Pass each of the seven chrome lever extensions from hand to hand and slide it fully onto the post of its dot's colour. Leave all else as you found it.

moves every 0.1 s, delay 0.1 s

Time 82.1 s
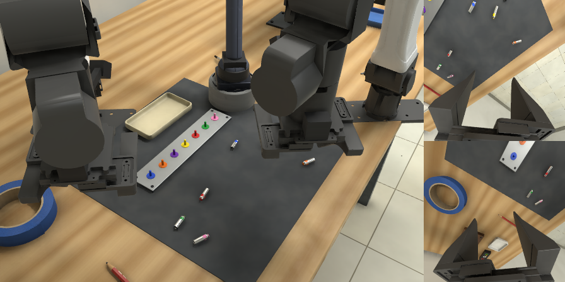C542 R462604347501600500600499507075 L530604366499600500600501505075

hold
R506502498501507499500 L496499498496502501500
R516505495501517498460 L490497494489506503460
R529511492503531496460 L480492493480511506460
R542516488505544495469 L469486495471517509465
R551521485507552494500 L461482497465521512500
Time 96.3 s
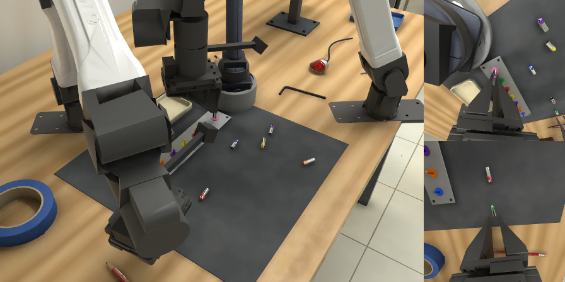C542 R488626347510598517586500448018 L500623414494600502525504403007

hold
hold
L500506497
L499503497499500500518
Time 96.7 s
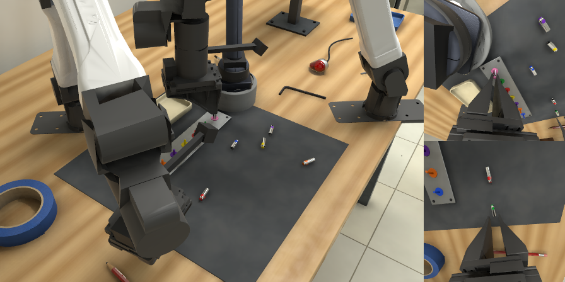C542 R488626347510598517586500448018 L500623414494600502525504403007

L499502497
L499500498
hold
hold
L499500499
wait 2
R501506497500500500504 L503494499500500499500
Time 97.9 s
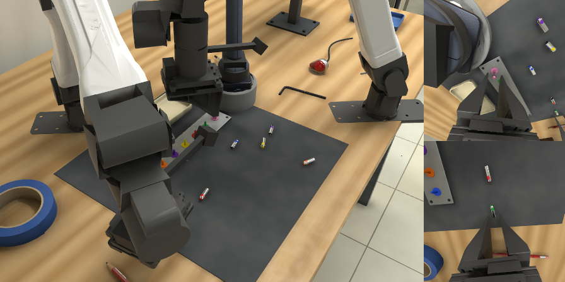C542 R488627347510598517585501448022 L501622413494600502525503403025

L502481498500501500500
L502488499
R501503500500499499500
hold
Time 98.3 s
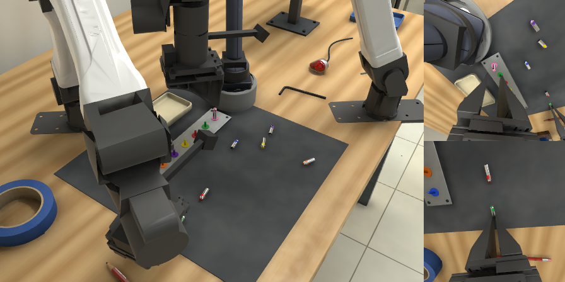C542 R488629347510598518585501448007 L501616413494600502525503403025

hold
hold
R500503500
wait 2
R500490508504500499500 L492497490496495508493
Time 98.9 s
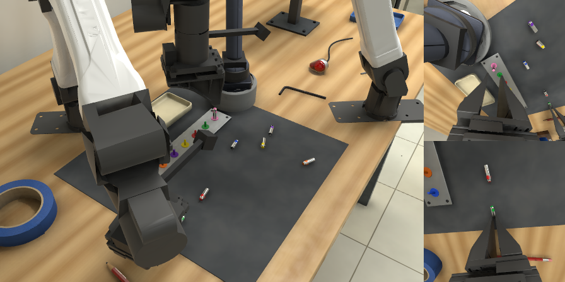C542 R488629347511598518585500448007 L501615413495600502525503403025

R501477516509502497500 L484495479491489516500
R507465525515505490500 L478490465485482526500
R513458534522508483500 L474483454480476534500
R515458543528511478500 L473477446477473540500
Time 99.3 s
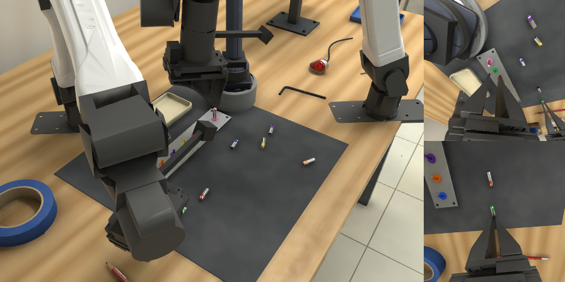C542 R488624350515596523584500446007 L501614408484599495533500406018

R515461549531512475500 L473473442475471543500
R514465551532513475500 L474470440475470545500
R512468548530512476500 L475468439475470546500
R508476538524510482500 L476468440475472544500
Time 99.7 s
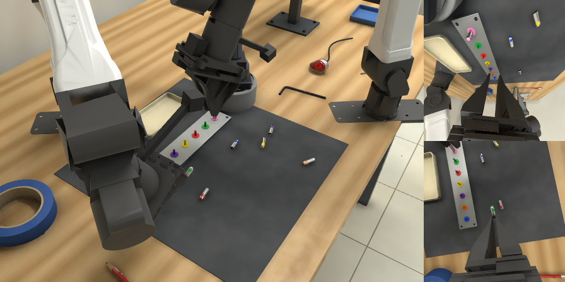C542 R491615362536582545578501437007 L499609394457584468556497417018

R505483526516507487500 L477470444477475541500
R503489515509504492500 L481481453482482530500
L486491465487489520500
L488496476492494512500
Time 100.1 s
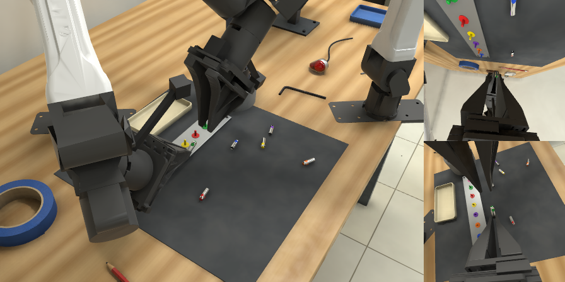C542 R491611371548569555573504432007 L496606381445561443572502431018

L490498486496498507500
L492498492
hold
hold
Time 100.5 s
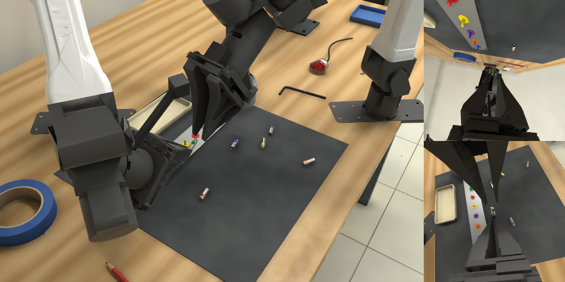C542 R492611371549568555573503431007 L494606376443555439575504434018

L497499499
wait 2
L495501497
L493502495500501500500
L492503493
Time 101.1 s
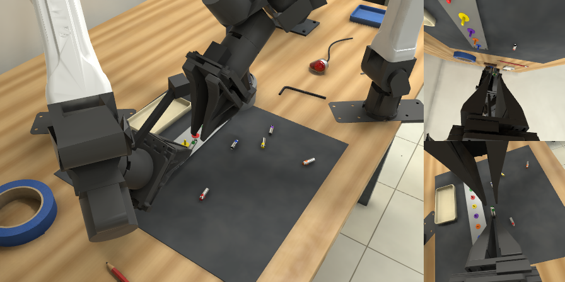C542 R492611371549568555573503431007 L494606376442554439575505434018

L492502493500501500500
hold
hold
hold
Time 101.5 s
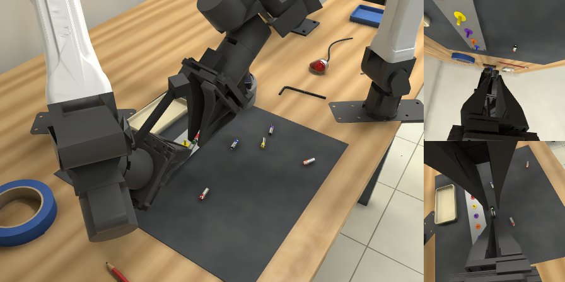C542 R492611371549568555573503431007 L493608374443555439575504434018

L497498499499501501482
hold
hold
hold
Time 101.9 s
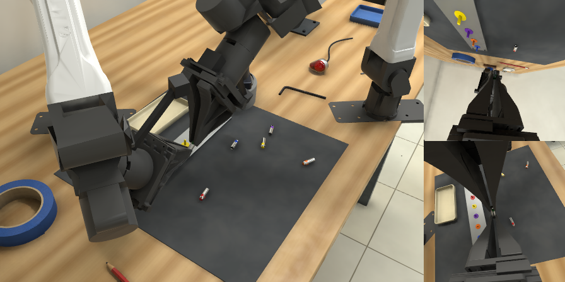C542 R492611371549568555573503431007 L492608374443555439575504434007

hold
hold
R501497501500500499511
hold
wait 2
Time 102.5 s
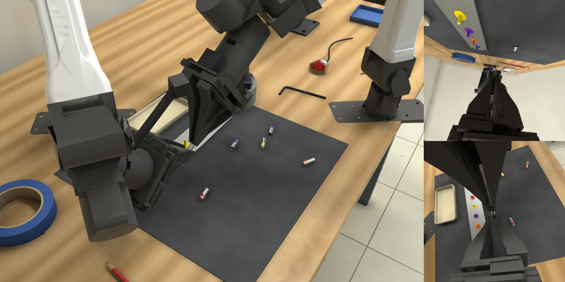C542 R492611371549568555573503432018 L492608374443555439575504434007

R497498500500499499500 L500499500500500500500
R491499499500496500500 L504499503501499499500
R478498498496492503500 L507499505
R460498499490486507500 L509499507503498498500
R442494502482480512500 L514504509508494495500
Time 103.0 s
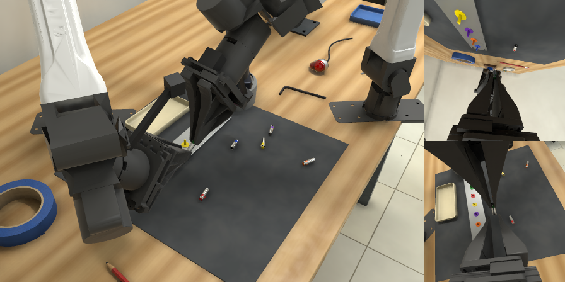C542 R490611369548569554574502433018 L492607375443555439575505433007

R426489507475475515500 L521512513518489490500
R417485510471471517500 L525515518527483485500
R412484511469469519500 L526515524536478481500
R413485510469469519500 L526515533541475479500
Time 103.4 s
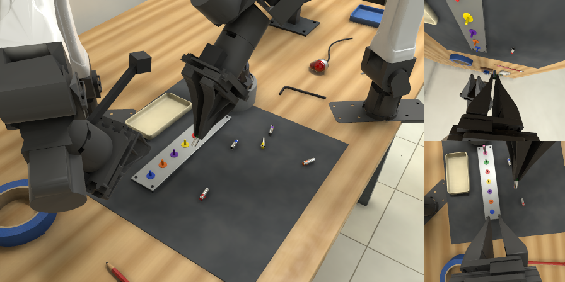C542 R472607369531586541584495446018 L494606376450565443580509440007

R417485506470471518500 L526514541544473478500
R431486504474477516500 L524515552545472478500
R451489503481485512500 L521516563545472479500
R470492503488492507500 L516518570543474480500
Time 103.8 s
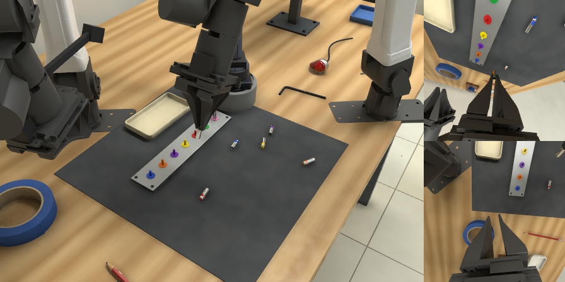C542 R451602371510598517594496467018 L495608384471588462592514463007

L510519573540476482500
L505520564533481486500
L502521546523487490500
L501518529514492494500
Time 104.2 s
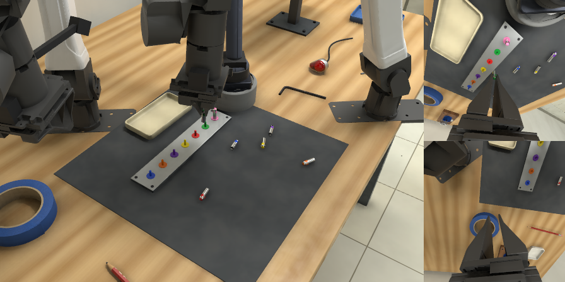C542 R446600371506599510596497470018 L496614402491599491599508485007

L501513515508496496500
L501508507
hold
hold
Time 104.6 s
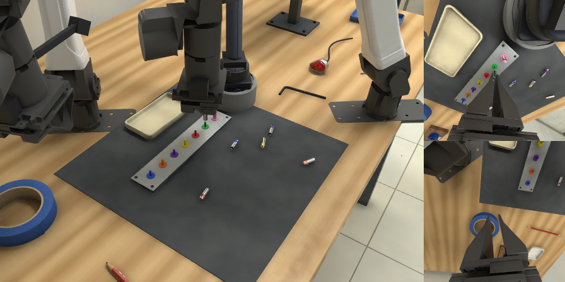C542 R446600372506599510596497471018 L496618406495600499599504489007

L500502502
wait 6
L499503501
L499504500
L499505500
L498506501501500501500
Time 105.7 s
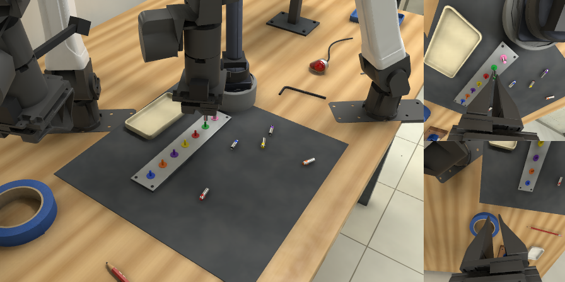C542 R446600372506599510596497471018 L497619407496600500599504489007

L497507501
L497508501
L498508501
L499508500
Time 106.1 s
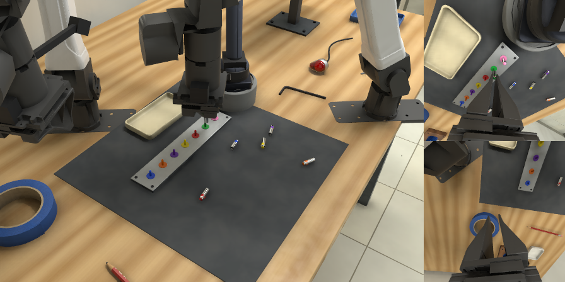C542 R446600372506599510596497471018 L497620407496600500599504489007

L499508499500500500500
L499508499
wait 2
L502501499500500499500
L504495499
L504493499
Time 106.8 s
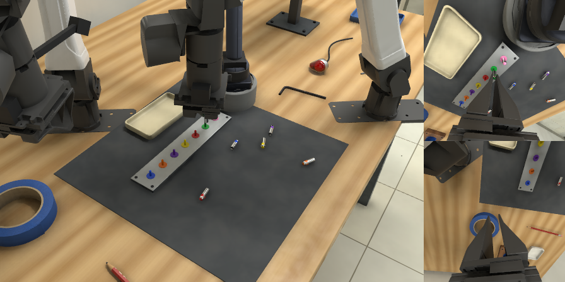C542 R446600372506599510596497471018 L497620407495600501599505490007

L503493499499500499500
L500495500498499499500
L499498500498498498500
L498500500
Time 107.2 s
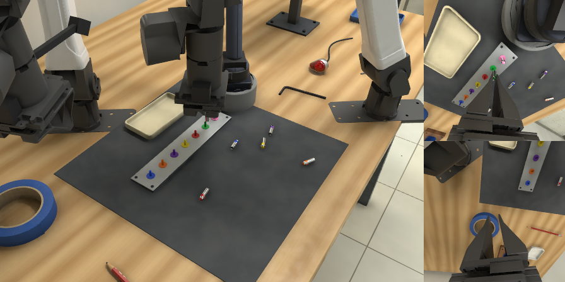C542 R446600372506599510596497471018 L497619407496600501599504490007

L499501501
hold
L501501501499499499500
hold
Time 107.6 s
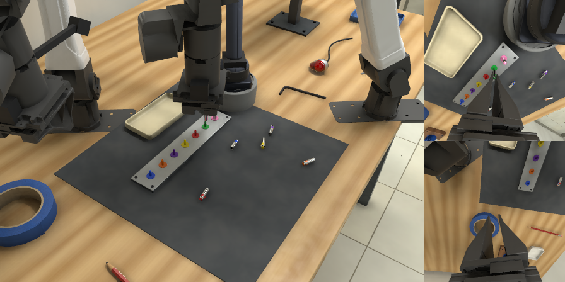C542 R446600372506599510596497471018 L497618407497600500600503491007

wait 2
L500501498499499500500
L499501497499500501500
L499501496
L498502497
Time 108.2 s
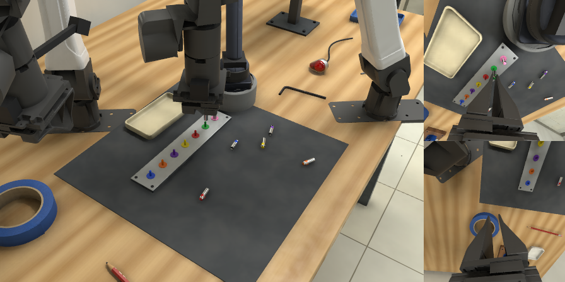C542 R446600372506599510596497471018 L497619407497600499600503491007

L498503498
L499506498
L499508498
L498509498
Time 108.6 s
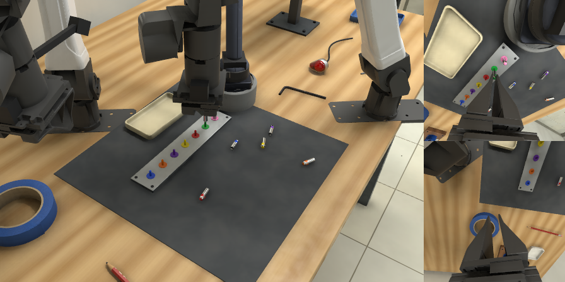C542 R446600372506599510596497471018 L497619407496600499600504491007

L498508499
L500508499500500500500
hold
hold
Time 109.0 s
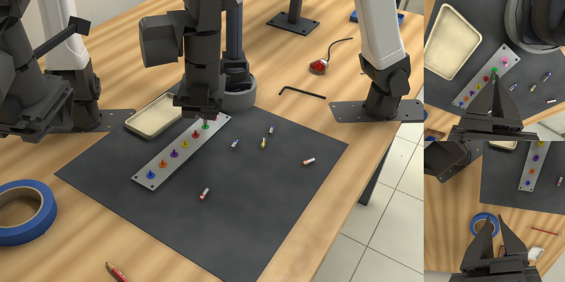C542 R446600372506599510596497471018 L496621407496600499600504491007

hold
hold
L501506499500501499500
L502510499500502499500
L504513499500502498500
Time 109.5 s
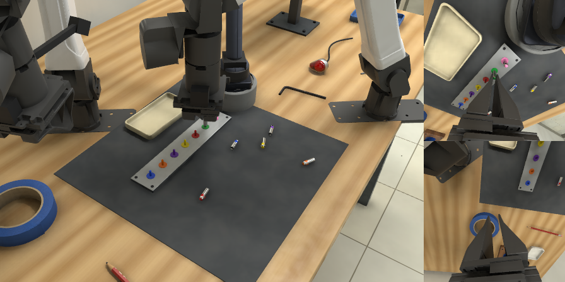C542 R446600372506599510596497471018 L496622407496600499600504491007

L505513499500502497500
L505512499
hold
L503507498499502498500
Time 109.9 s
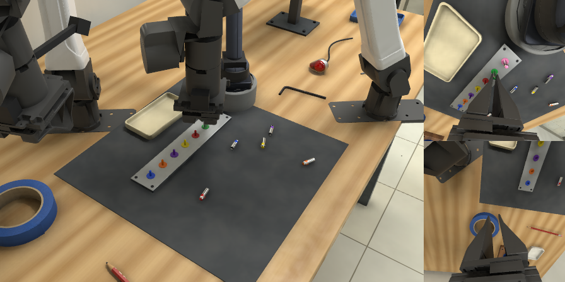C542 R446600372506599510596497471018 L497623407496600501599504491007

L500502498499501500519
L500501499
hold
hold
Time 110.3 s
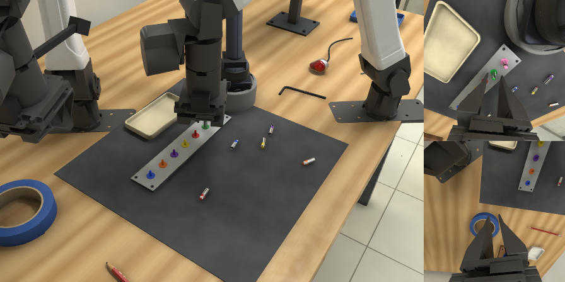C542 R446600372506599510596497471018 L497623407496600501599504490026

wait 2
R499500500 L503495500500501499500
R499500500500500500500 L506489501501501498500
L508480501501502498500
L510475499502507498497
R500500500 L516480493505517499500
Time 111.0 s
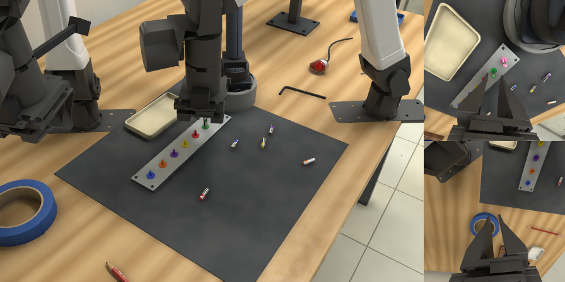C542 R446600372506599510596497470018 L497621407496600501599504490026

L523491484509528499500
L533505471512534498500
L537517463513536497500
L531523466511527497500
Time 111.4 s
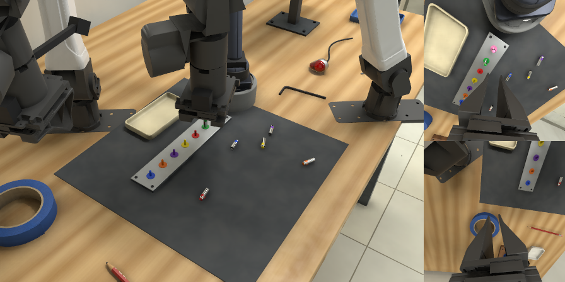C542 R446600372506599510596497471018 L502618400498600508596504473023

L520524475508517498500
L511518487
L504511496504505500500
hold
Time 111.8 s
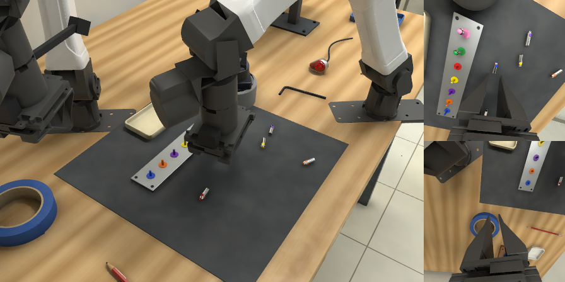C542 R446600372506599510596497471018 L509625392504599515591503459023

hold
hold
L499501501
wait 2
L497505501500501501500
L496509501499501502500
